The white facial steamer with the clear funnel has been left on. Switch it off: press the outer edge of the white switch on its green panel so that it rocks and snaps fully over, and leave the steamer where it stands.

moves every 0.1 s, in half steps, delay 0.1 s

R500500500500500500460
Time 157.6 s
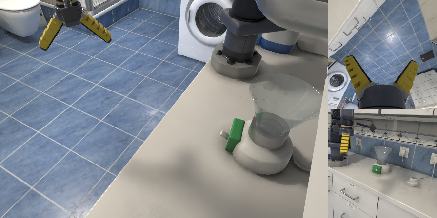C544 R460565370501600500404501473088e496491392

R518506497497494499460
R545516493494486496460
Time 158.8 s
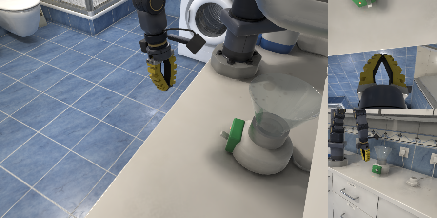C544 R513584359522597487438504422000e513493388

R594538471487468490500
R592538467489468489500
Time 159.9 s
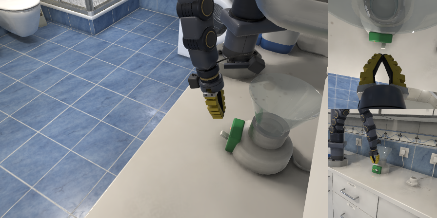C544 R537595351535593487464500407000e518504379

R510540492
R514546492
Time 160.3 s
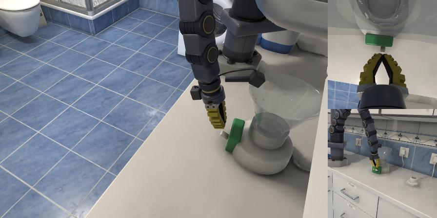C544 R540604350535593487464501407000e518513374

R499522498498500501500
R496518502
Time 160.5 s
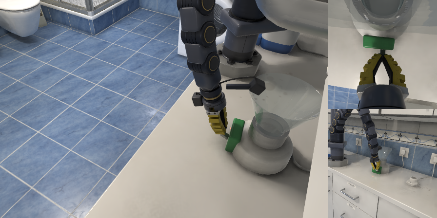C544 R540607349535593487464500407000e517515374

R496518502
R498518501
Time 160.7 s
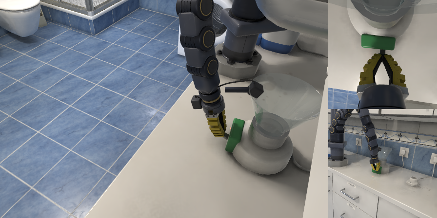C544 R540608349535593486464500407000e517516374

R500516500
R502512499
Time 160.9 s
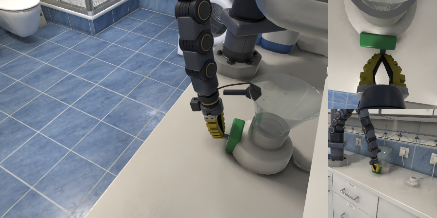C544 R540610350535593486464500407000e516518373

R502506499
hold
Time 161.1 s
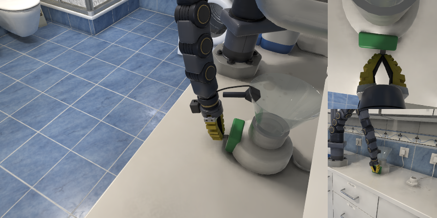C544 R540612350535593487464500407000e516519373

hold
R494482502
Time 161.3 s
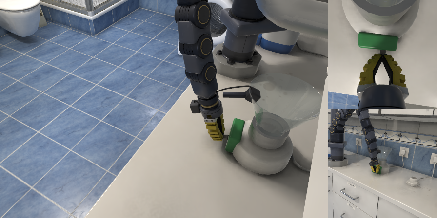C544 R540612350535593487464500407000e516519373

R489460505500500500540
R483442507500500500540e500444517
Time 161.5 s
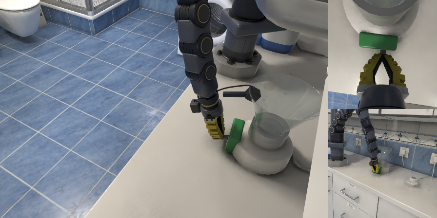C544 R539610350535593486464500407000e516518374

R478432509500500500540e503436523
R472426511500500500540
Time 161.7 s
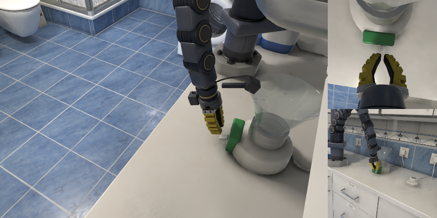C544 R538604351535593486464500407018e516512376

R475430512502500499540
R478440509500500500540
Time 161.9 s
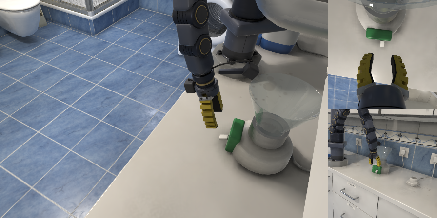C544 R534594352534593486464500407051e517501381

R484454509501500497525
R488474503
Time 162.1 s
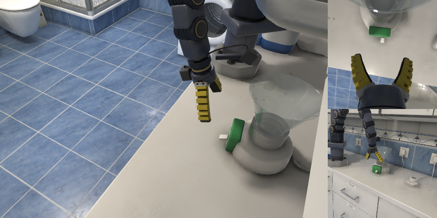C544 R532589353534593486464500407082e517499383

R496492500500500500500
hold
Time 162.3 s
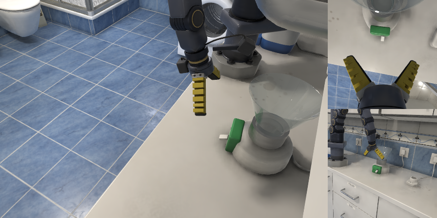C544 R531585353535593486463500407088e517496384

hold
hold
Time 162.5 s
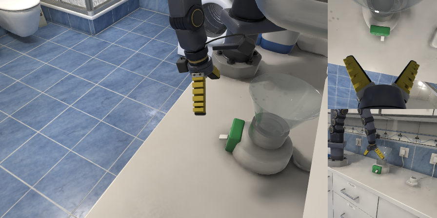C544 R531585353535593486463500407088e517496384

hold
hold
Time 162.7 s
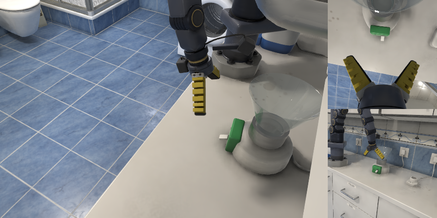C544 R531585353535593486464500407088e517496384

hold
hold
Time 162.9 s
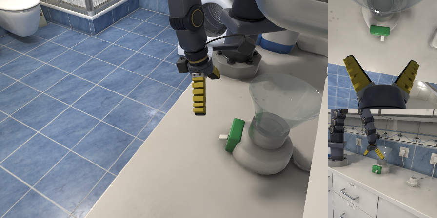C544 R531585353535593486464500407088e517496384

hold
hold
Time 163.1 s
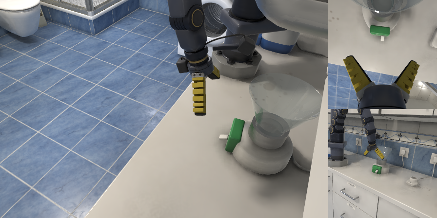C544 R531585353535593486464500407088e517496384

done
